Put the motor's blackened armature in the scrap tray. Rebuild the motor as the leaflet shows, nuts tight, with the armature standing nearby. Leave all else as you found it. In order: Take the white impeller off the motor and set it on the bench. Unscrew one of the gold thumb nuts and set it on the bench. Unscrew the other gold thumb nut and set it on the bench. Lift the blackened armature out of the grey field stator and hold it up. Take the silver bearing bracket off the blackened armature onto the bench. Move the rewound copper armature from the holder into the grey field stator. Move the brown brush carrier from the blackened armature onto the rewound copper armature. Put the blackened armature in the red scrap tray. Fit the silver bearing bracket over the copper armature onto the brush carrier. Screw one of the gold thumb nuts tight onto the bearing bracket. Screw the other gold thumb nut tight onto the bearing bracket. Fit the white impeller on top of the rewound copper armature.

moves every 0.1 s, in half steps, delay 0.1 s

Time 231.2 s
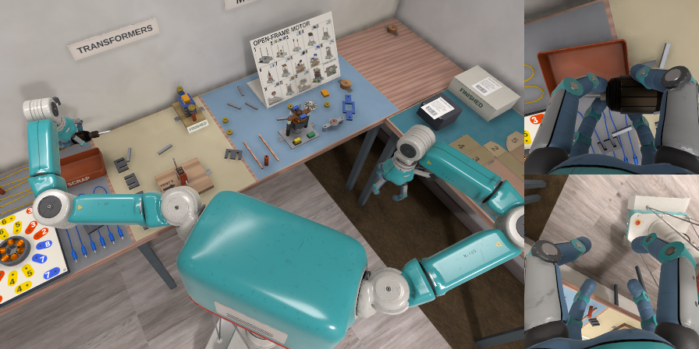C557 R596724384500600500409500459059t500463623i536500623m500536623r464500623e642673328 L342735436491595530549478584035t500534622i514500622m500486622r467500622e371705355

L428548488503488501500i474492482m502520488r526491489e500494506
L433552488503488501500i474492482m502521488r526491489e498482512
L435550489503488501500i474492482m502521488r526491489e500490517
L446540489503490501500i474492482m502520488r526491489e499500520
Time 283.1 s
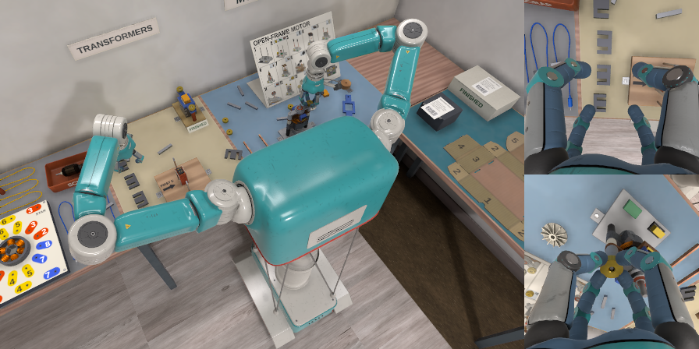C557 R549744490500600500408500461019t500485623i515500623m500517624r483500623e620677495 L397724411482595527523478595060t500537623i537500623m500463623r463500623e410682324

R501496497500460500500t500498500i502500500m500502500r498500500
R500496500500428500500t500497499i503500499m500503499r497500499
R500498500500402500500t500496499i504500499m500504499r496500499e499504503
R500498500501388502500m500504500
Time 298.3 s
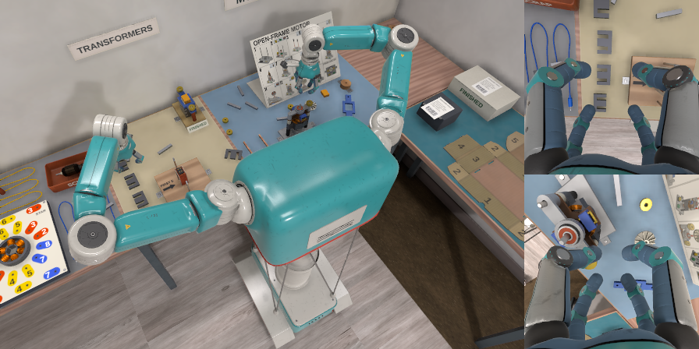C557 R543735501500600500567500574034t500477623i524500623m500524623r476500623e615685499 L397724411482595527523478595060t500537623i537500623m500463623r463500623e410682324

R461542576501430502500
R472570554502428499500
R487592531502432499500
R496606512503440501500
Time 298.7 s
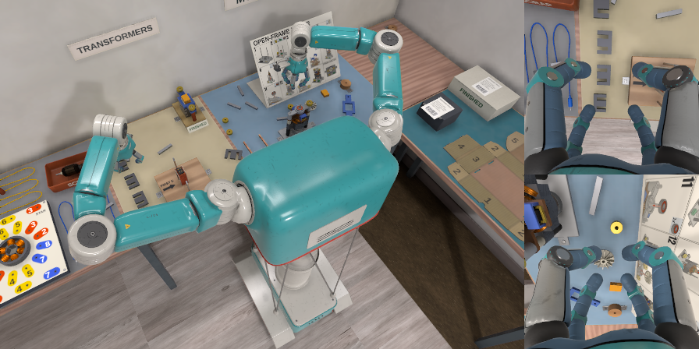C557 R535746516500600500522500597034t500477623i524500623m500524623r476500623e606692502 L397724411482595527523478595060t500537623i537500623m500463623r463500623e410681324

R500602500501460502500
R501588497
R500562500
R502538499
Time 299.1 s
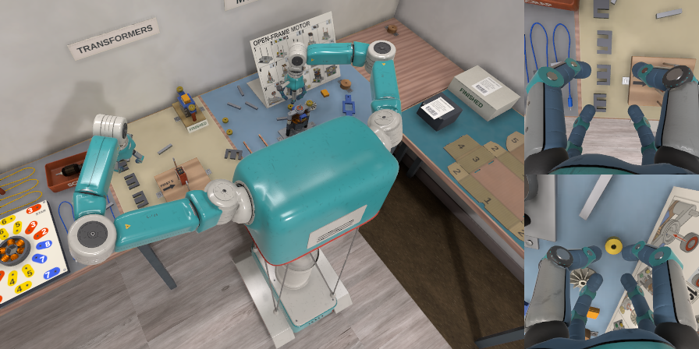C557 R535767517500600500499500600034t500477623i524500623m500524623r476500623e606704504 L397724411482595527523478595060t500537623i537500623m500463623r463500623e410681324

R501518497
hold
hold
hold
hold
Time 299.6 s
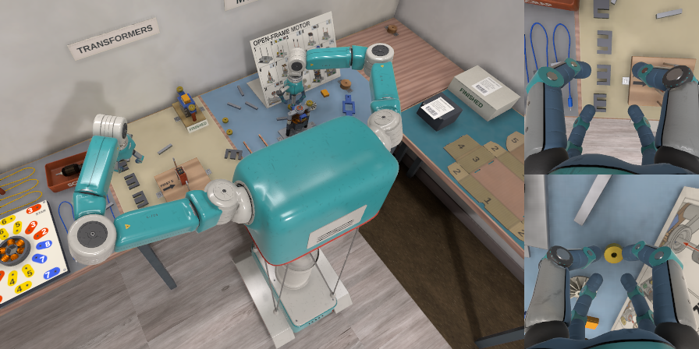C557 R535771517500600500499500600034t500477623i524500623m500524623r476500623e605707504 L397724411482595527523478595060t500537623i537500623m500463623r463500623e410681324

hold
R502496499
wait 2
R498504501
R496512501
R498524501
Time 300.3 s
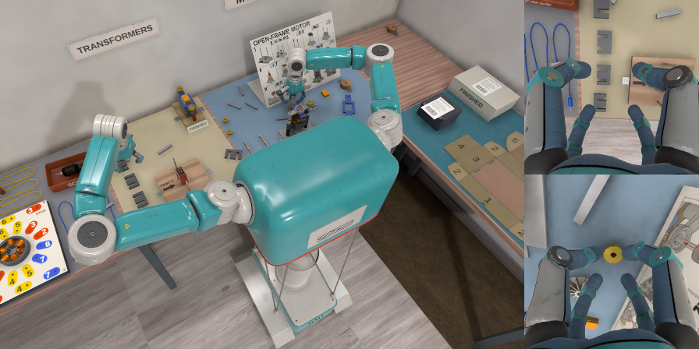C557 R535772517500600500499500600034t500477623i524500623m500524623r476500623e605707504 L397724411482595527523478595060t500537623i537500623m500463623r463500623e410681324

R500528500
R500526500
R500518500
R500510500
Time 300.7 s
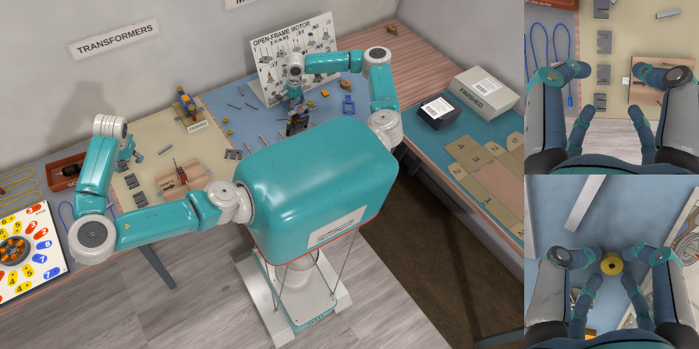C557 R535778517500600500499500600034t500477623i524500623m500524623r476500623e604710504 L397724411482595527523478595060t500537623i537500623m500463623r463500623e410681324

hold
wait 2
Rt500505500i496500500m500495500r504500500
hold
Rm500495500r504500500
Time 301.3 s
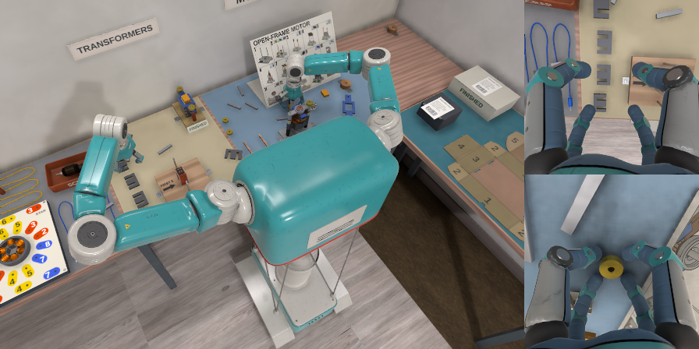C557 R535779517500600500499500600033t500477623i523500623m500524623r477500623e604711504 L397724411482595527523478595060t500537623i537500623m500463623r463500623e410681324

Rt500505500i496500500m500495500r504500500
Rt500505500i496500500m500495500r504500500
Ri496500500m500494500r504500500
Rt500499500i496500500m500499499r505500500
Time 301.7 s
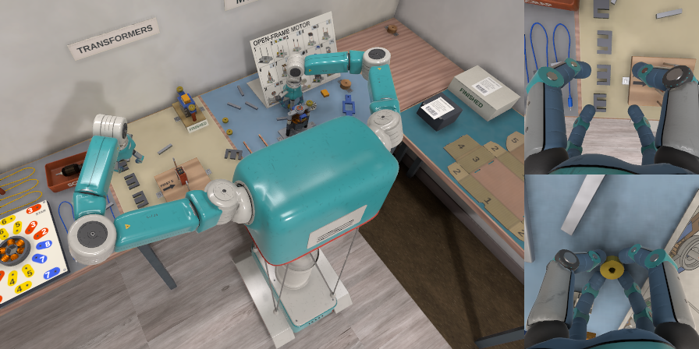C557 R535779517500600500499500600022t500483623i519500623m500519624r481500623e604711504 L397724411482595527523478595060t500537623i537500623m500463623r463500623e410681324

Rt500503499i497500499m500494498r503500499
Rt500509496i490500495m500487494r510500495
Rt500515493i483500491m500480490r517500491
Rt500515492i481500490m500479488r519500489
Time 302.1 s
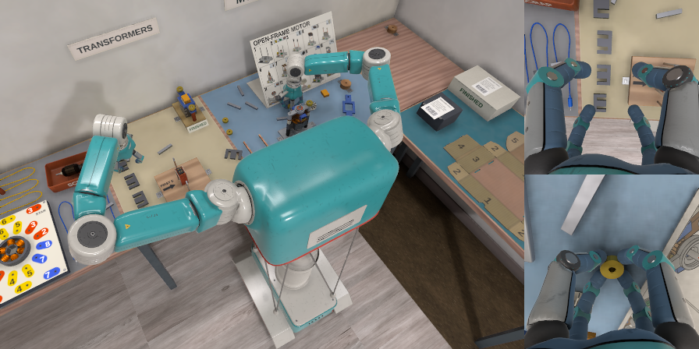C557 R535779517500600500499500600020t500484624i517500623m500518624r483500623e604711504 L397724411482595527523478595060t500537623i537500623m500463623r463500623e410681324

R501496497i482500490r518500490
R501488497
R502474499
R500448500e504468500
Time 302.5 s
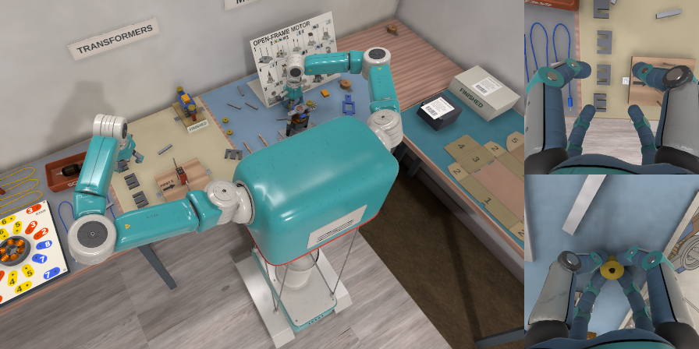C557 R535778517500600500499500600018t500485623i516500622m500517623r484500622e604710504 L397724411482595526523478595060t500537623i537500623m500463623r463500623e410681324

R499416498
R501390497500490500500
R501372497500472500500
R501370491500452500500
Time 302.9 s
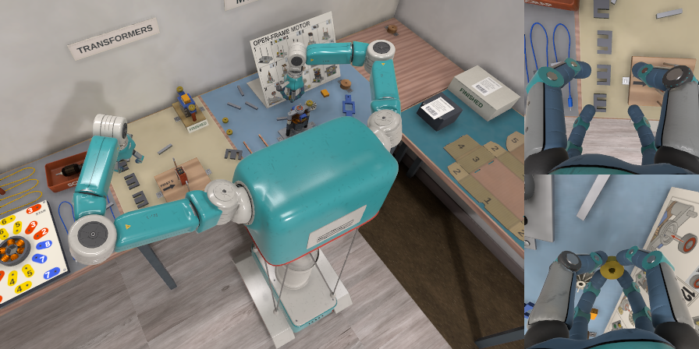C557 R535762517500600500496500600018t500485623i516500622m500517623r484500622e605702504 L397724411482595526523478595060t500537623i537500623m500463623r463500623e410682324

R497376477502434499500
R495400450502424499500
R492434415500422500500
R488464389499422498500e490478497
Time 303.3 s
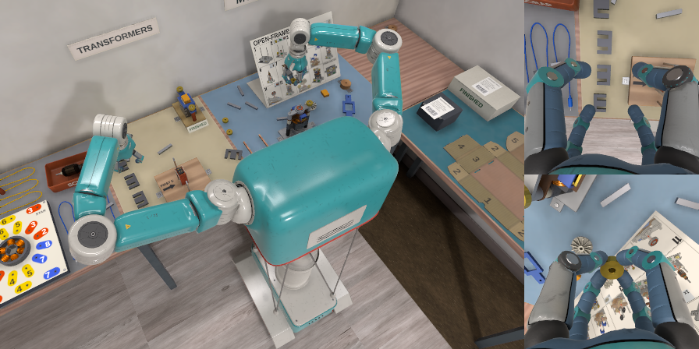C557 R534737512500600500454499589018t500485623i516500622m500517623r484500622e605691502 L397724411482595526523478595060t500537623i537500623m500463623r463500623e410682324

R486484374499426498500e478486500
R487502382500432500500e473498502
R489518403500438500500e469508504
R493526434500450500500
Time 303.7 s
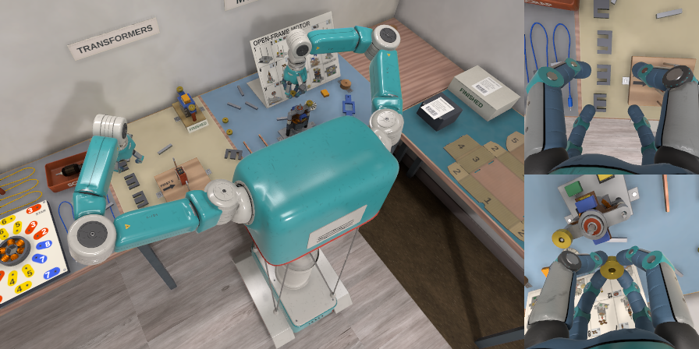C557 R531733488500600501414500551018t500485623i516500622m500517623r484500622e601688502 L397724411482595527523478595060t500537623i537500623m500463623r463500623e410681324

R497530467498466501500
R500524489498480501500
R501512497
hold
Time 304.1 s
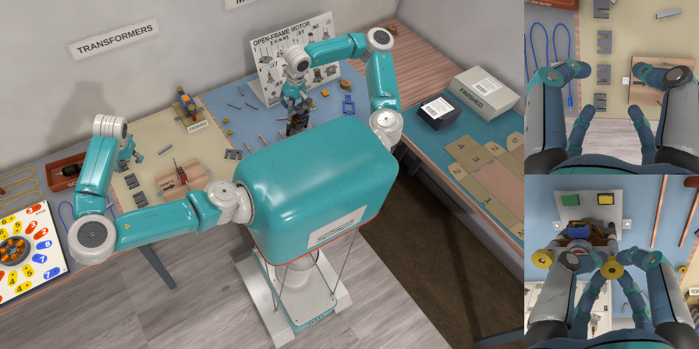C557 R530739479500600500403500525018t500485623i516500622m500517623r484500622e598691503 L397724411482595526523478595060t500537623i537500623m500463623r463500623e410681324

hold
hold
R500498500
R500502500
R501506497
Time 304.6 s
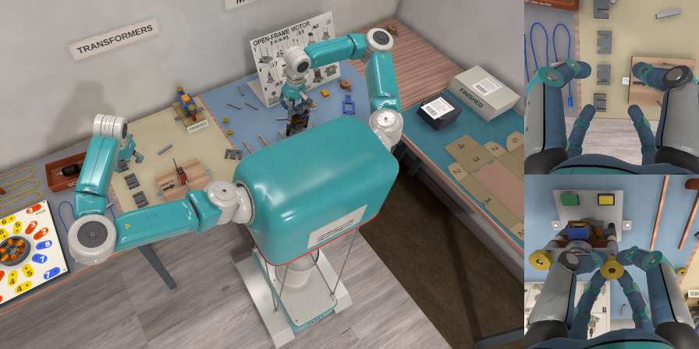C557 R530740479500600500403500525018t500485623i516500622m500517623r484500622e598692503 L397724411482595527523478595060t500537623i537500623m500463623r463500623e410681324

R501508497
R499508498
R500508500
R502506499
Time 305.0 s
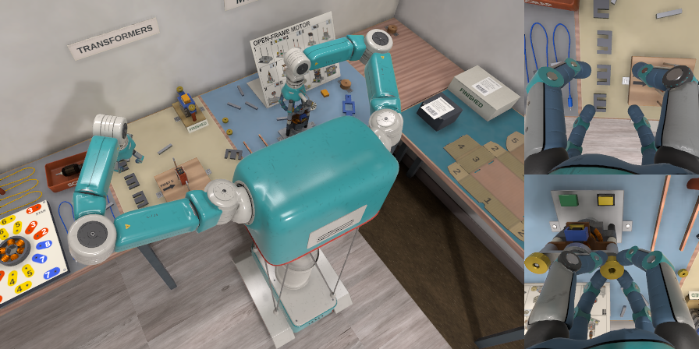C557 R530742479500600500403500525018t500485623i516500622m500517623r484500622e598693503 L397724411482595527523478595060t500537623i537500623m500463623r463500623e410681324

R500498500
R500496500
hold
Ri483499491m500481490r517499491
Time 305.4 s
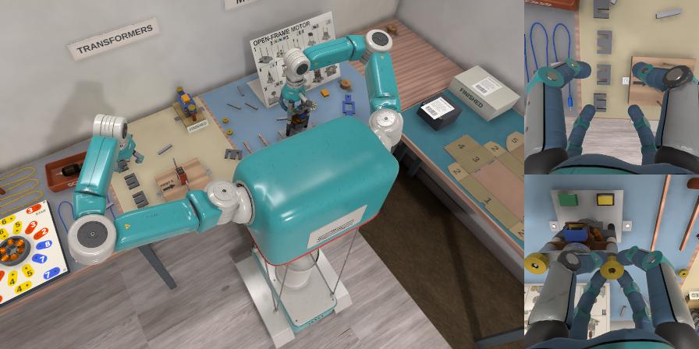C557 R530742479500600500403500525018t500485623i516500622m500517623r484500622e598693503 L397724411482595526523478595060t500537623i537500623m500463623r463500623e410681324

hold
hold
hold
R502498499
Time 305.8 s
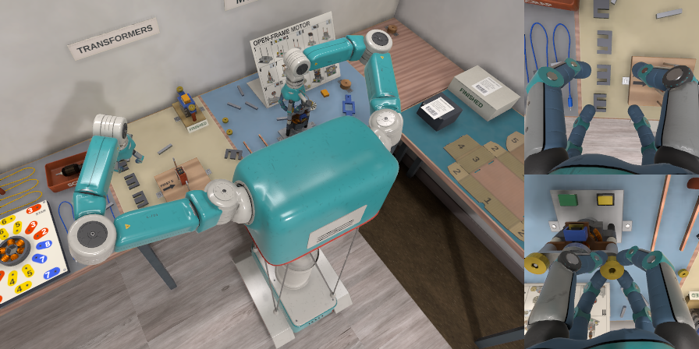C557 R530742479500600500403500525018t500485623i516500622m500517623r484500622e598693503 L397724411482595527523478595060t500537623i537500623m500463623r463500623e410681324

R501498502
R499502503i483499491r517499490
R498506501i483499491r517499490
R499506498i483499491r517499490
R501506497i483499491r517499491
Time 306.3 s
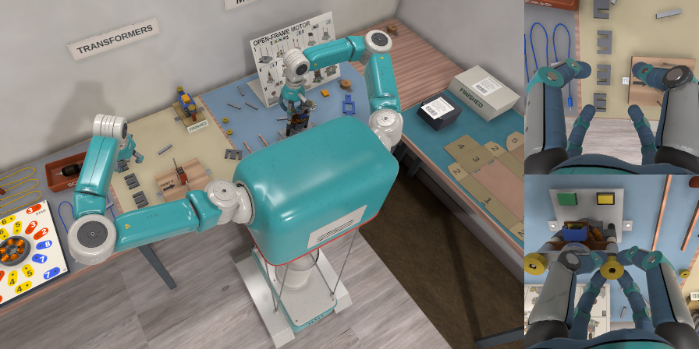C557 R530743479500600500403500525018t500485623i516500622m500517623r484500622e598694503 L397724411482595527523478595060t500537623i537500623m500463623r463500623e410681324

R502504499i483499491r517499491
Ri483499491r517499491
Ri483499491r517499491
Ri483499491r517499491
Ri483499491r517499491
R501498497502522499500i483499491r517499491
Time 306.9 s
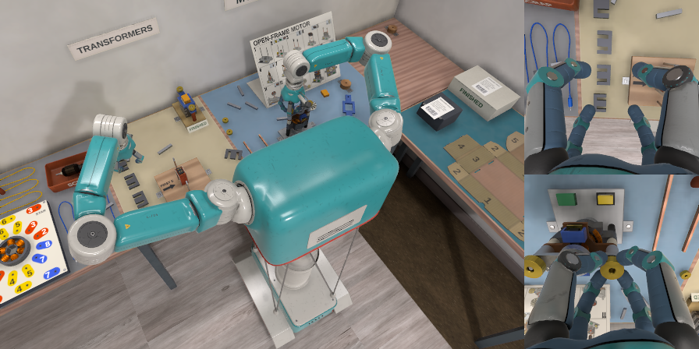C557 R530744479500600500403500525018t500485623i516500622m500517623r484500622e598694503 L397724411482595527523478595060t500537623i537500623m500463623r463500623e410681324

R502498495502558499500i483499491r517499491
R502498495500588500500t500514492i483499491r517499491
R502498495498606501500i483499491r518499491
R502498495500614500500i483499491r518499491e501484497
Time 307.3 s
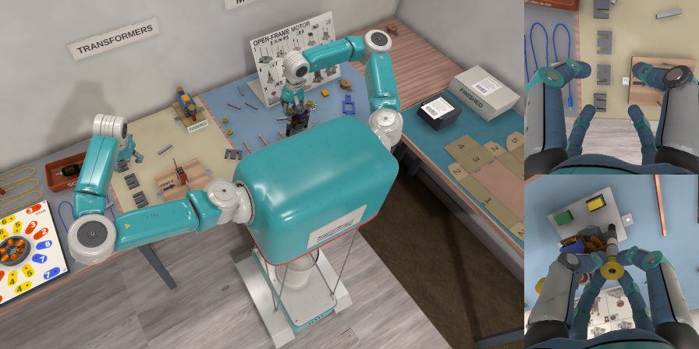C557 R530744479500600501425499566018t500485623i516500622m500517623r484500622e597693503 L397724411482595526523478595060t500537623i537500623m500463623r463500623e410681324

R502498495499618498500i483499491r518499491
R500498496499618498500i483499491r518499491
R501498497500618500500i483499490r517499490
R503498497500618500500i483499490m500480489r517499490
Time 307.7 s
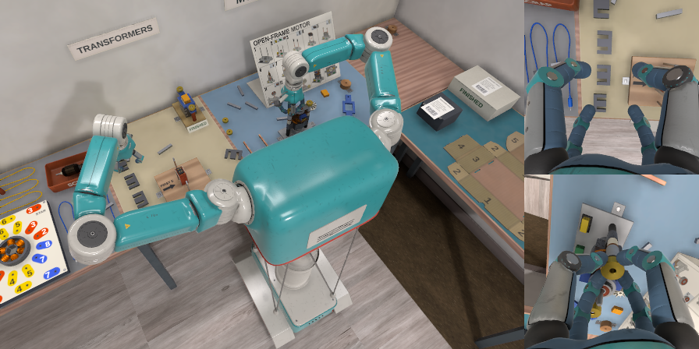C557 R530744479501600501501499600018t500485623i516500622m500517623r484500622e597690503 L397724411482595526523478595060t500537623i537500623m500463623r463500623e410681324

R503498497500618500500i483499490r517499490e500482496
R501498497500618500500i482499491r517499491
R501498497500618500500
R503498497500618500500
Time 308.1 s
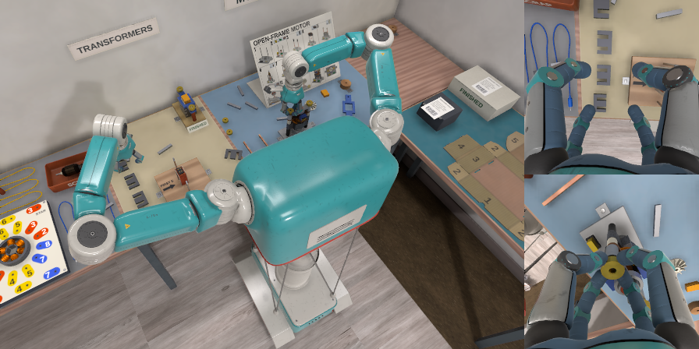C557 R530744479501600501577499564018t500485623i517500622m500517623r484500622e597687502 L397724411482595526523478595060t500537623i537500623m500463623r463500623e410681324

R503498497500620500500
R503498497500620500500e502480495
R503498497500618500500i482499490m500481490r516499491
R503498497500618500500
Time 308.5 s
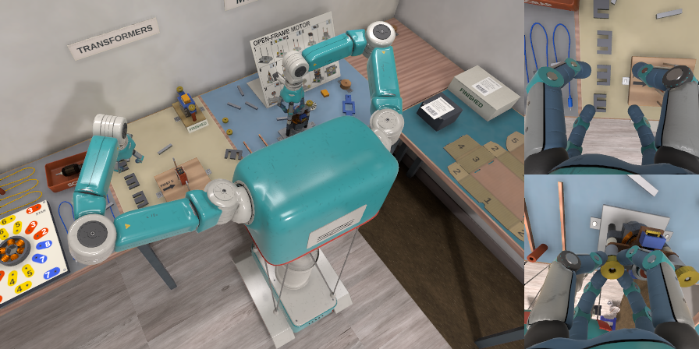C557 R529744479500600501598500482018t500485623i517500622m500517623r484500622e597684501 L397724411482595526523478595060t500537623i537500623m500463623r463500623e410681324

R503500497498618501500i482499490r517499491
R503498497500618500500i482499491r517499491
R503498497500618500500i483499491r517499491e500480494
R503500497500620500500i483499491r517499490
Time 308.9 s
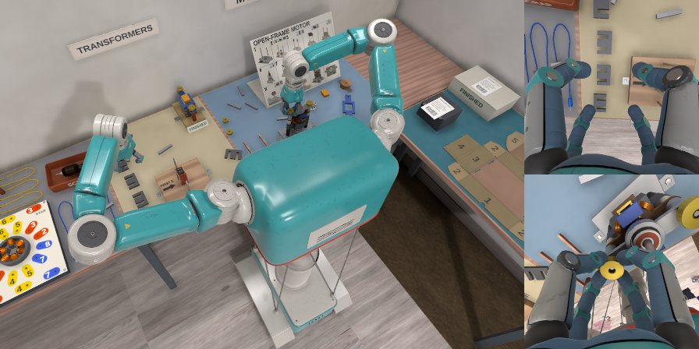C557 R530745479500600501541501409018t500485623i516500622m500517623r484500622e598680500 L397724411482595526523478595060t500537623i537500623m500463623r463500623e410681324

R503500497500620500500i483499491r517499491
R503498497498618501500i483499491r517499491
R503498497498618501500i483499491r517499490
R503500497500612500500i483499491r518499490e499478492
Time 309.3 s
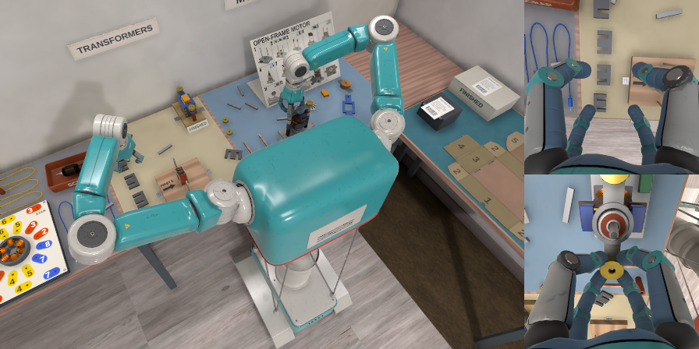C557 R530745479500600500467500406018t500485623i516500622m500517623r484500622e598677499 L397724411482595526523478595060t500537623i537500623m500463623r463500623e410681324

R503500497499598498500i483499491r518499490
R503498497499568498500i483499491r518499490
R503498497500532500500i483499491r518499490
Ri483498491r518498490
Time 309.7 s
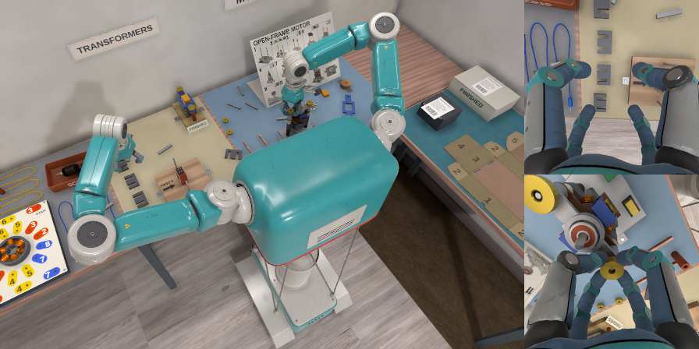C557 R530745479500600501419501442018t500485623i516500622m500517623r484500622e597674498 L397724411482595526523478595060t500537623i537500623m500463623r463500623e410681324

Ri483498491r518498490
Ri484499492m500481491r517499491
Rt500507497i492499496m500491496r509499496
R501500497498496501500t500499500i500500501m500499500r500500501
R501500497500472500500t500498500i502500500m500501500r499500500
R501500497500438500500t500497500i503500500m500503500r498500500
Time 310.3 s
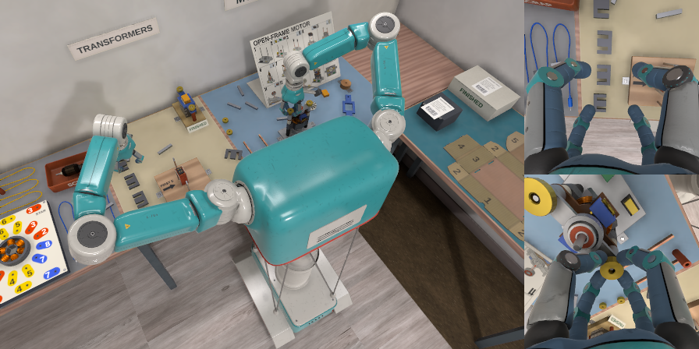C557 R530745479500600500420500440021t500483623i517500623m500518624r482500623e597674498 L397724411482595527523478595060t500537623i537500623m500463623r463500623e410681324

R501500497499410498500t500497499i503500499m500504499r497500499
R501498497500392500500i503500500
R499496498500384500500i501500500m500502500r498500499e500516506
R500496500500382500500t500498500r499500500
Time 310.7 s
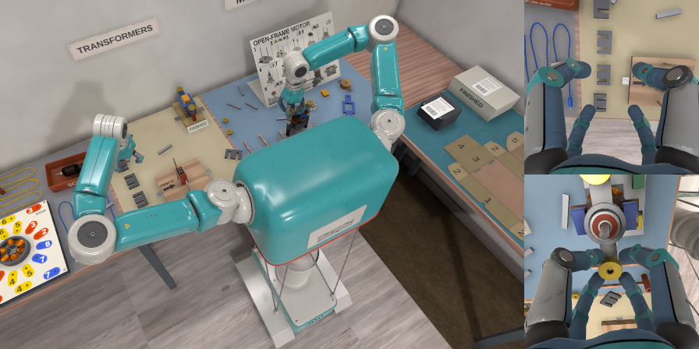C557 R530745479500600500476500403027t500480622i520500622m500521623r480500622e598677499 L397724411482595527523478595060t500537623i537500623m500463623r463500623e410681324

R499498498500382500500i501500500
R499498498500380500500i501500501e500512504
R499498498500380500500t500499501i502500501
R501496502501382502500
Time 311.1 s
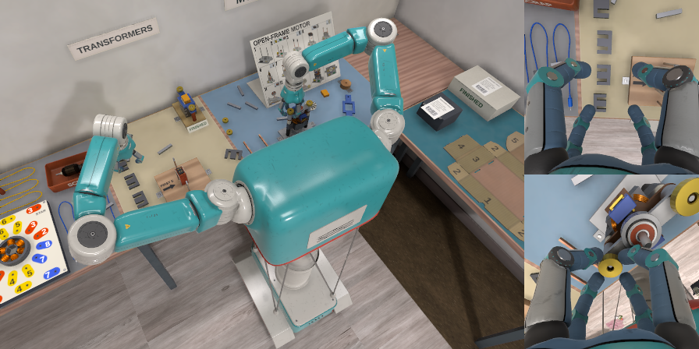C557 R530744478501600500559500419030t500479623i519500622m500522623r479500623e597680500 L397724411482595527523478595060t500537623i537500623m500463623r463500623e410681324

R501498502500380500500i503500501
R502498499500380500500i501500500
R500498496500380500500r499500501e501510504
R501496497501382502500
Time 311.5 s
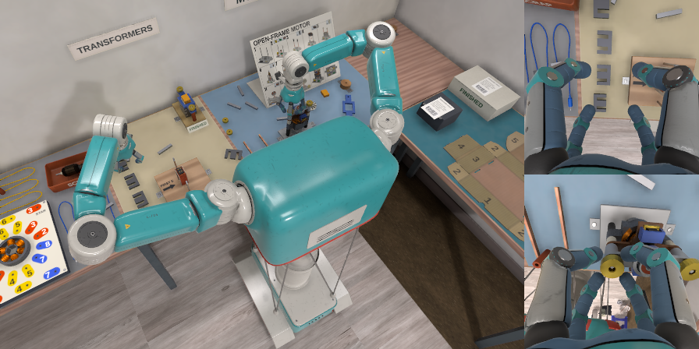C557 R530745479501600500600499494030t500478623i522500623m500522623r479500623e597684501 L397724411482595527523478595060t500537623i537500623m500463623r463500623e410681324

R502496499500382500500
R502498499500380500500
R500498500500380500500
R501498502500382500500m500503501e501514504
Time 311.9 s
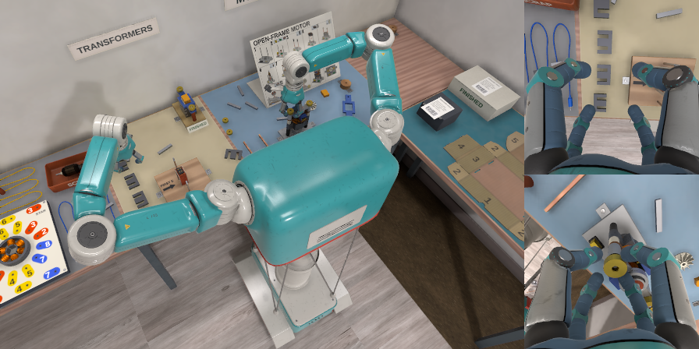C557 R530744478500600501569499572029t500478623i522500623m500520623r478500623e597687502 L397724411482595527523478595060t500537623i537500623m500463623r463500623e410681324

R500496500500380500500m500501500
R501496497500378500500
R501498497500380500500e499514503
R502498499500380500500
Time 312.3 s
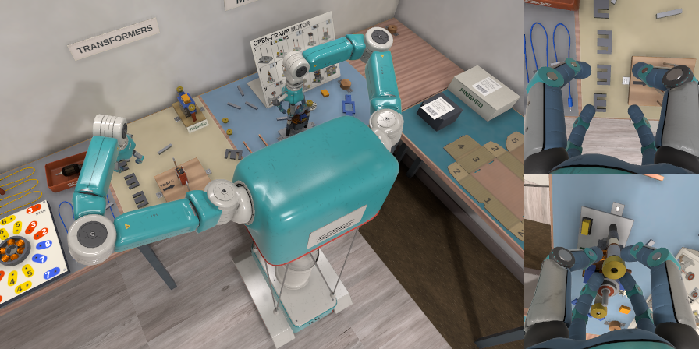C557 R530744479500600500488500599030t500478623i522500623m500522623r478500623e597691503 L397724411482595527523478595060t500537623i537500623m500463623r463500623e410681324

R502498499500382500500
R502496499500380500500e501510502
R501498504500380500500
R501498502500382500500
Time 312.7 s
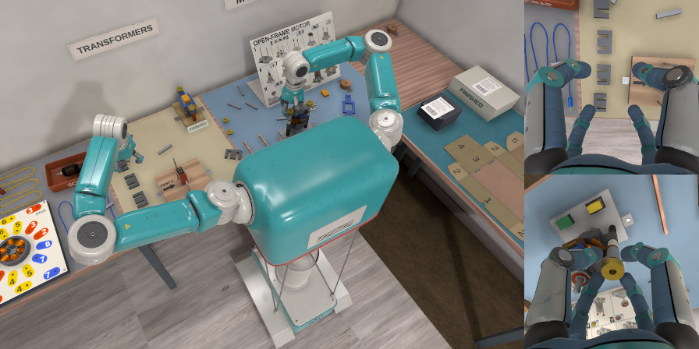C557 R530744479500600500416500554031t500478623i522500623m500522623r479500623e597693503 L397724411482595527523478595060t500537623i537500623m500463623r463500623e410681324

R499498498500388500500
R501498497500400500500
R502498499500430500500e500502500
R500496500500468500500
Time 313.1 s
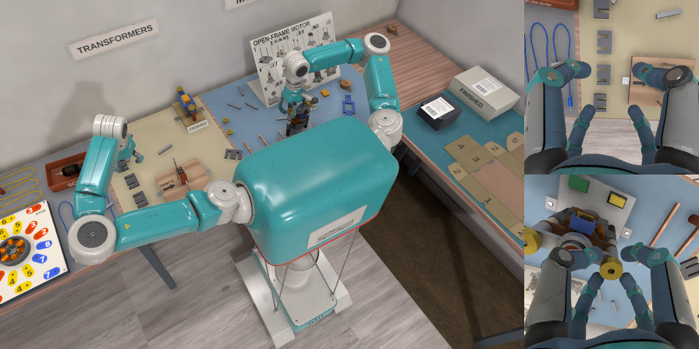C557 R530744479500600500402500481031t500478623i522500623m500522623r478500623e597696504 L397724411482595527523478595060t500537623i537500623m500463623r463500623e410681324

hold
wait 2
R501498497
Rt500505500i495500500m500495500r506500500
R499498498500502500500
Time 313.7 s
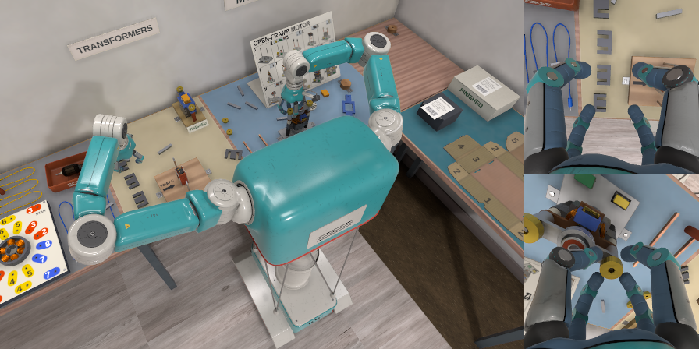C557 R530744479500600500404500474031t500478623i522500623m500522623r478500623e597696504 L397724411482595527523478595060t500537623i537500623m500463623r463500623e410681324

R500498500500512500500t500506500m500495500
R502498499498542501500t500506500i495500500m500495500r501500499
R501498497498576501500t500502500i495500500m500499500
R501498497500600500500t500500499i495500500
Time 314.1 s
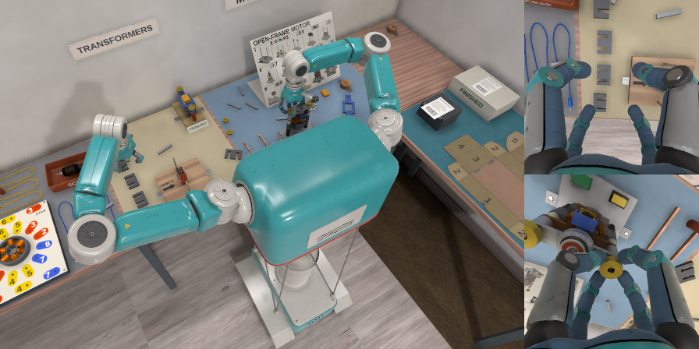C557 R530744479500600500401500487021t500483624i517500623m500518624r481500624e597696504 L397724411482595526523478595060t500537623i537500623m500463623r463500623e410681324

R501498497500614500500t500505498i496500498m500494497r506500498
R501498497500618500500t500510496i490500495m500486494r513500495
R502498499499620498500t500512495i487500493m500482492r517500493e501484497
R502498499499618498500t500511494i486500492m500481491r517500492
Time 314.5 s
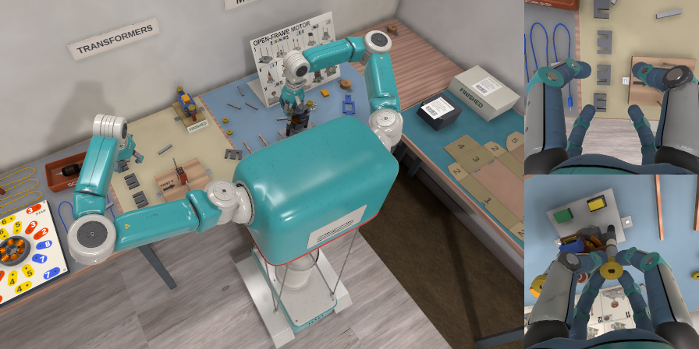C557 R530744479500600500429500570019t500486623i515500623m500518624r482500623e597693503 L397724411482595526523478595060t500537623i537500623m500463623r463500623e410681324

R501498497500618500500t500512494i484500491m500480490r517500492
R503498497500620500500t500513493i482500489m500478488r519500490
R504498499500620500500t500514492i481500489m500477487r520500489e503482497
R503498497499620498500t500514493
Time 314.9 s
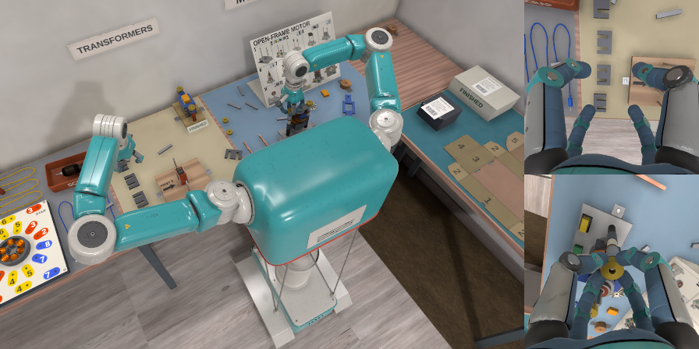C557 R529744479500600500507500600018t500486623i515500623m500518624r483500623e598690503 L397724411482595526523478595060t500537623i537500623m500463623r463500623e410681324

R503496497499620498500m500478488r519500490
R503498497498620501500
R503496497498620501500e502482495
R505496496499618498500
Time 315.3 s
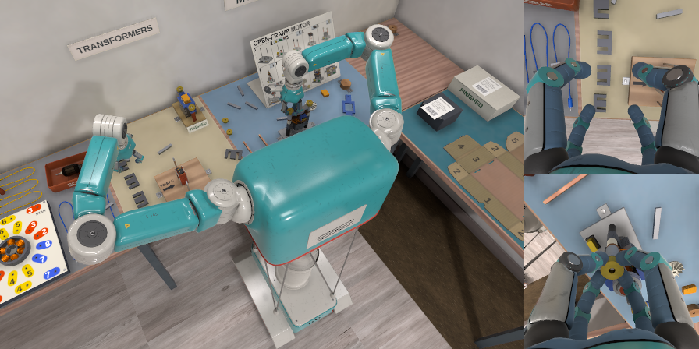C557 R529744479500600500575500566018t500486623i515500623m500518623r483500623e598688502 L397724411482595526523478595060t500537623i537500623m500463623r463500623e410681324

R502498495499620498500
R504496494500620500500
R504496494500620500500
R502498495497618499500e500480494
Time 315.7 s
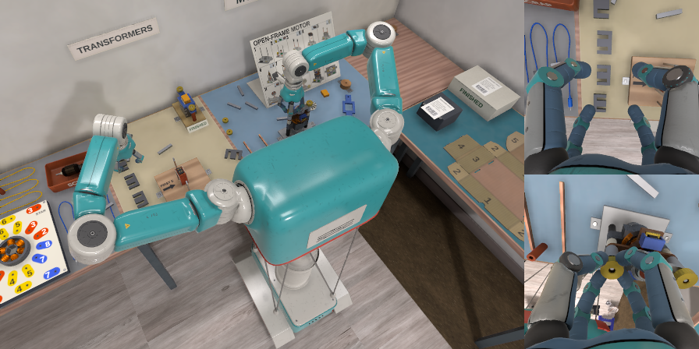C557 R529744479500600501597501474018t500485624i515500623m500517623r483500623e598683501 L397724411482595526523478595060t500537623i537500623m500463623r463500623e410681324

R502496495498618501500
R501496493500618500500
R501498493499618498500
R500496494497620499500
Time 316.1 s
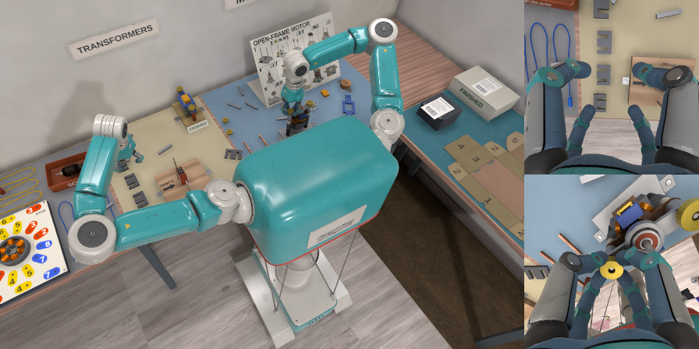C557 R530744480500600500552501414018t500485624i515500623m500517623r483500623e598680500 L397724411482595526523478595060t500537623i537500623m500463623r463500623e410681324

R500496494498620501500
R500496494500618500500e500480494
R500496496500616500500
R500496496500606500500
